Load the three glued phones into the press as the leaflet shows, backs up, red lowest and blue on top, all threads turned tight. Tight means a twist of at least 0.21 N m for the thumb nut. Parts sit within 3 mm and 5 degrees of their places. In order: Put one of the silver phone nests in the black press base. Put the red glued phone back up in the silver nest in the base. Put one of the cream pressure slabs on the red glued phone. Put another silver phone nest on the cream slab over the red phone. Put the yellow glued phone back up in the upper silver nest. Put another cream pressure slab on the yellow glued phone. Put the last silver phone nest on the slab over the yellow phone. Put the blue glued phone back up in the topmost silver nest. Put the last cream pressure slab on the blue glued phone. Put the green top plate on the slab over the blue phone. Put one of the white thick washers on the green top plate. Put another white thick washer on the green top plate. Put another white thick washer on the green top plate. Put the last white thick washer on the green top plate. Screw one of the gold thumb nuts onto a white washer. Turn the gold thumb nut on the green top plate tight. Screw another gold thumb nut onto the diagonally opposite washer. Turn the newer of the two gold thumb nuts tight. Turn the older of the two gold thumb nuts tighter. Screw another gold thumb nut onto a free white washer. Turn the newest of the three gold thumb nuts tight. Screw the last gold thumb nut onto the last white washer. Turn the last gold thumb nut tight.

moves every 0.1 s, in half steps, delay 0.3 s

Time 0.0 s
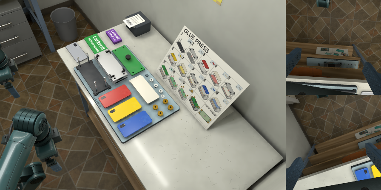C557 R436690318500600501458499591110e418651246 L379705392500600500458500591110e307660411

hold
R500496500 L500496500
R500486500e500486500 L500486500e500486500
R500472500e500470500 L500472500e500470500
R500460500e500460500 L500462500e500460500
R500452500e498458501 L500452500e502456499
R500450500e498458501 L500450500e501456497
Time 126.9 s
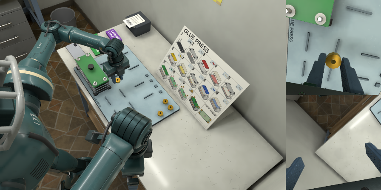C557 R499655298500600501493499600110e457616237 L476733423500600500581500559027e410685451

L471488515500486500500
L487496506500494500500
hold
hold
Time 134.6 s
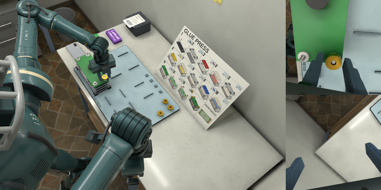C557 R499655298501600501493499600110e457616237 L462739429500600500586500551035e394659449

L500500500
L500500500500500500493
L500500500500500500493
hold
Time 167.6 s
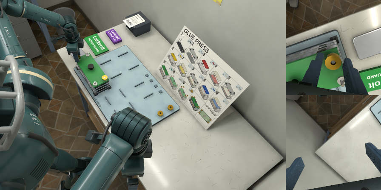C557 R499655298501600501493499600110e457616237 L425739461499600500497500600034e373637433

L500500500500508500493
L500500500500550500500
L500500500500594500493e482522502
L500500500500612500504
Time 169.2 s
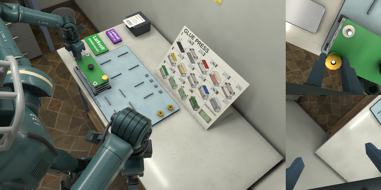C557 R499655298501600501493499600110e457616237 L425739460499600499556500417026e364649434

L501500502500618500500
L501500502500616500500
L500500500500616500500e493516500
L500500500500618500500
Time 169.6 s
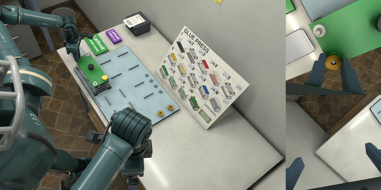C557 R499655298501600501493499600110e457616237 L425739461499600500471499404026e363652434

L500500500500618500500
L500500500500618500500
L500500500500616500500e493512500
L500500500500616500500
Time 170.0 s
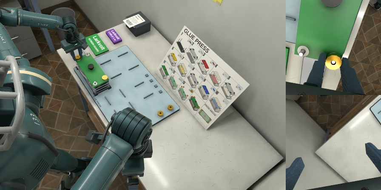C557 R499655298501600501493499600110e457616237 L425739461499600500412499452026e362654434

L500500500500618500500
L500500500500618500500e494510499
L500500500500608500500
L500500500500568500500
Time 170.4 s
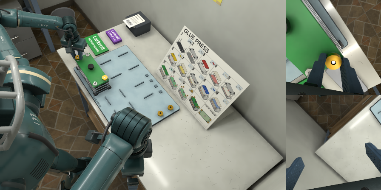C557 R499655298501600501493499600110e457616237 L425739461500600500412499548026e361656434

L498498501500524500500
hold
hold
L500498500500498500510
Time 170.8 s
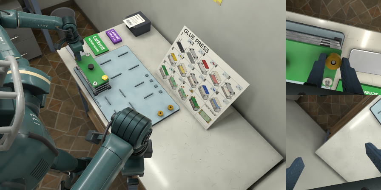C557 R499655298501600501493499600110e457616237 L425739461500600500447500585026e360658434

L500498500500498500508
L500500500
hold
L500500500500492500500
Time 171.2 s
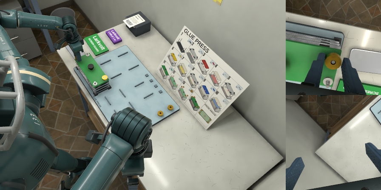C557 R499655298501600501493499600110e457616237 L425739461500600500447500585035e360658434

L500500500500452500500
L500500500500408500500e503498501
L500500500500388500500
L500500500499384498500
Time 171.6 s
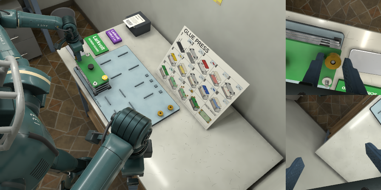C557 R499655298501600501493499600110e457616237 L425739461500600500441500581034e360658434

L500500500500384500500e503494501
L500500500500384500500
L500500500500384500500
L500500500500384500500e504490499
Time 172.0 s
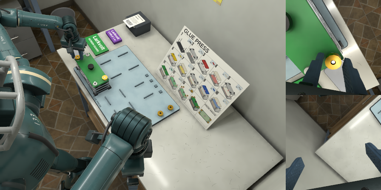C557 R499655298501600501493499600110e457616237 L425739461500600500400500509034e361656434

L500500500500386500500
L500500500500382500500e502492499
L500500500500384500500
L500500500502384499500
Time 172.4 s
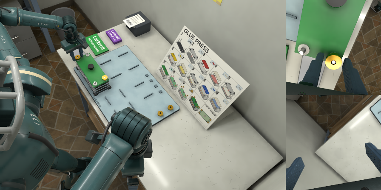C557 R499656298501600501493499600110e457616237 L425739461499600500429499429034e362654434

L500500500500384500500e504490499
L500500500500384500500
L500500500500382500500
L500500500500384500500e506486498
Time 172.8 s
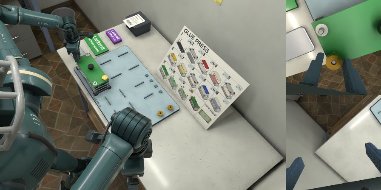C557 R499655298501600501493499600110e457616237 L425739461500600500510500400034e363651434

L500500500500382500500
L500500500500382500500
L500500500500384500500e509486499
L500500500500382500500
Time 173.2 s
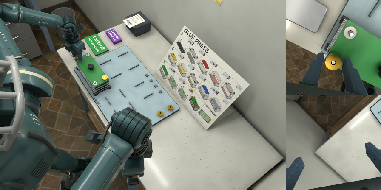C557 R499655298501600501493499600110e457616237 L425739461500600500584500445034e365649434

L500500500500384500500e512486499
L500500500500384500500
L500500500500384500500
L500500500500384500500e513484498
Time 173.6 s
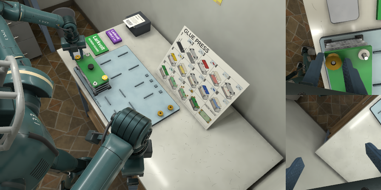C557 R499655298501600501493499600110e457616237 L425739461500600500595500530034e367645434

L502500499500382500500
L499500498500390500500
L499500498500434500500
L500500500500476500493
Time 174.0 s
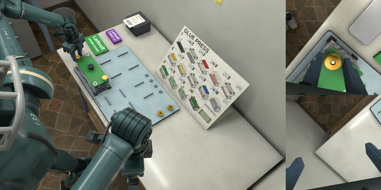C557 R499655298501600501493499600110e457616237 L425739461500600500537500593034e370641433

hold
L500500500500500500493
hold
L500500500500510500500
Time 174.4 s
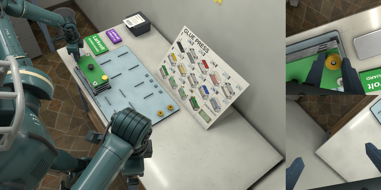C557 R499655298501600501493499600110e457616237 L425739461500600500496500600028e373638433

L500500500500550500493e488516503
L500500500500592500504
L500500500500612500500
L500500500500616500500e482522502
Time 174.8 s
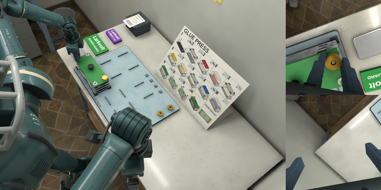C557 R499655298501600501493499600110e457616237 L425739461500600500504500600027e373638433

L500500500500614500500
L500500500500618500500
L500500500500618500500e487520502
L500500500500618500500
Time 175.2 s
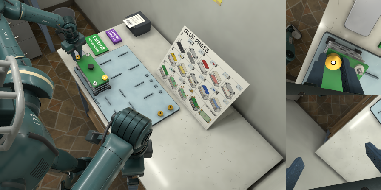C557 R499655298501600501493499600110e457616237 L425739461500600500577500564027e369642434

L500500500500618500500
L500500500500616500500e488516501
L500500500500616500500
L500500500500618500500
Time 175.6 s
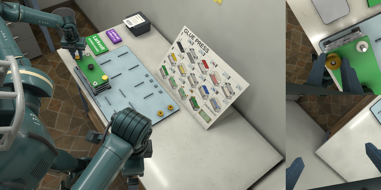C557 R499655298501600501493499600110e457616237 L425739461500600500598500480027e366647434

L500500500500616500500e491516501
L500500500500616500500
L500500500500618500500
L498500501500616500500e493512500
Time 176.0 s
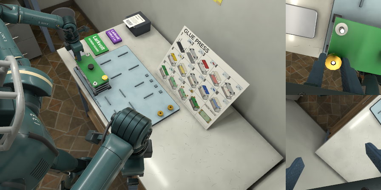C557 R499655298501600501493499600110e457616237 L425739461500600500547500412027e364649434

L498500501500616500500
L498500501500618500500
L498500501500618500500e493512500
L498500501500616500500
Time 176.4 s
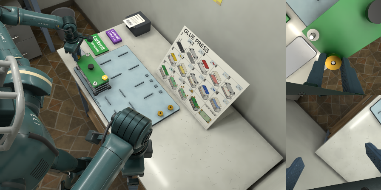C557 R499655298501600501493499600110e457616237 L425739460500600500451499413027e362653434

L499500503500614500500
L499500503500616500500e496512501
L499500503502616499500
L499500503502616499500
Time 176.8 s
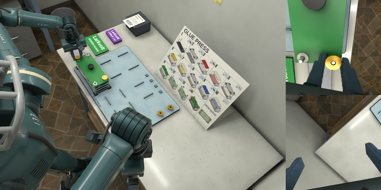C557 R499655298501600501493499600110e457616237 L425739460499600500404499472027e361655435

L499500503500616500500e498510501
L501500502500608500500
L501500502500566500500
L501500502500524500500
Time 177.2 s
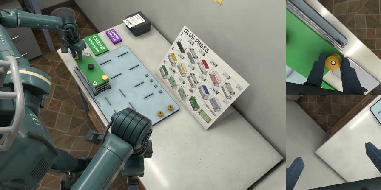C557 R499655298501600501493499600110e457616237 L425739460500600500418500557027e361657434

hold
hold
L501500502500500500510
L501500502502500499508
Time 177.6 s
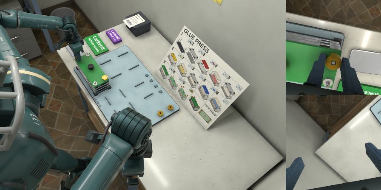C557 R499655298501600501493499600110e457616237 L425739460499600500447500585027e360658435

L500500500
hold
L500500500498490501500
L500500500498450501500e501502502
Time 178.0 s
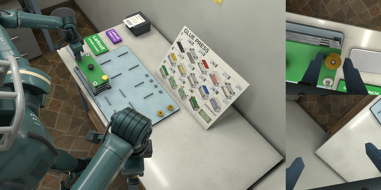C557 R499655298501600501493499600110e457616237 L425739461500600500448500585035e360658435

L500500500500408500500
L500500500500386500500
L500500500500384500500e502492499
L500500500502384499500
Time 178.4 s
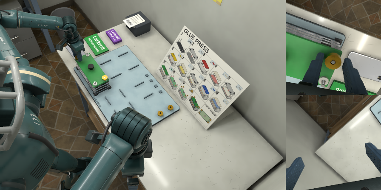C557 R499655298501600501493499600110e457616237 L425739461499600500427500569035e360658435

L500500500502382499500
L500498500500384500500e503494501
L500500500500384500500
L500502500499384498500
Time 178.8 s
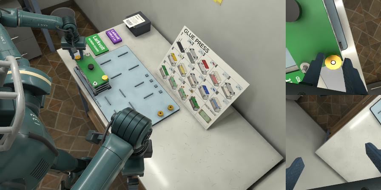C557 R499655298501600501493499600110e457616237 L425740461500600500401500487035e361656434

L499500498499384498500e503488498
L500498500500382500500
L500500500500382500500e504492499
L500500500500384500500
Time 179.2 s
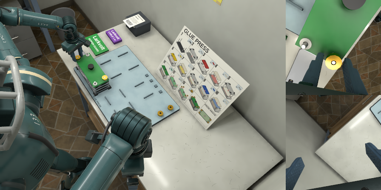C557 R499655298501600501493499600110e457616237 L425740461500600500447500415035e362653434

L500500500500386500500
L500500500500384500500e507488500
L500500500500384500500
L500500500500384500500e507488500
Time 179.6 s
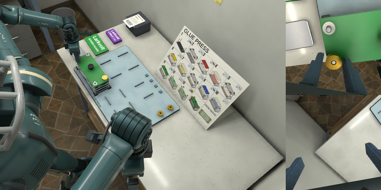C557 R499655298501600501493499600110e457616237 L425739461500600500532500405035e363651434

L500500500500384500500
L500500500500384500500
L500500500500384500500e509486499
L500500500500382500500
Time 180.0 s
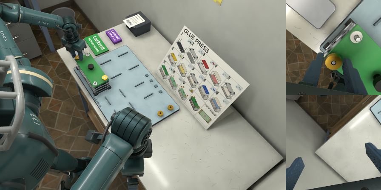C557 R499655298501600501493499600110e457616237 L425739461500600500594500465035e365648434

L500500500500384500500
L500500500500384500500e513484498
L502500499500384500500
L500500500500384500500e516484499
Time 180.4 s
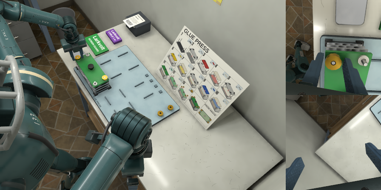C557 R499655298501600501493499600110e457616237 L425739461500600500586500551035e367645434

L500500500500392500500
L500500500500432500500
L500500500500476500493
hold
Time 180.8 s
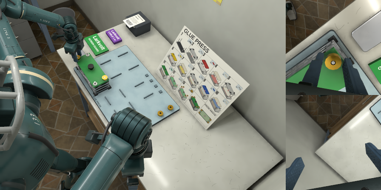C557 R499655298501600501493499600110e457616237 L425739461500600500517500599035e371640433

L500500500500500500493
L500500500500502500493
hold
hold
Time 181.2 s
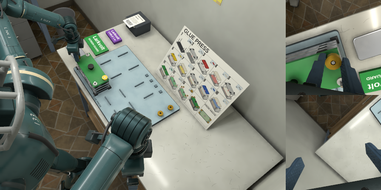C557 R499655298501600501493499600110e457616237 L425739461499600500496500600026e372639433

L500500500500508500493
L500500500500548500504
L500500500500592500500e482522502
L500500500500612500500
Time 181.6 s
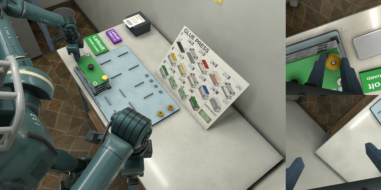C557 R499655298501600501493499600110e457616237 L425739461499600500498500600025e372639433

L500500500500618500500
L500500500500616500500
L500500500500616500500e485522503
L500500500500618500500
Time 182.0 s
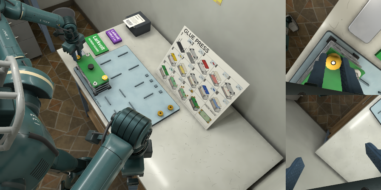C557 R499655298501600501493499600110e457616237 L425740461500600500561500579025e369642434

L500500500500620500500
L500500500500618500500e489518502
L500500500500616500500
L500500500500618500500
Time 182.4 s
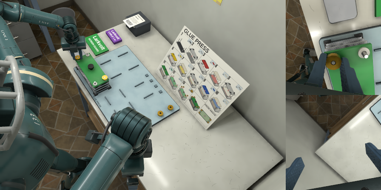C557 R499655298501600501493499600110e457616237 L425740461500600500600500502025e366646434

L500500500500616500500e491516501
L500500500500618500500
L500500500500618500500
L500500500500618500500e493514500
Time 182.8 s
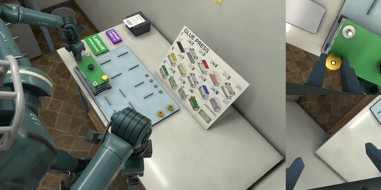C557 R499655298501600501493499600110e457616237 L425740461500600500565500424025e364649434

L500500500500618500500
L500500500500618500500
L500500500500618500500e493512500
L500500500500616500500
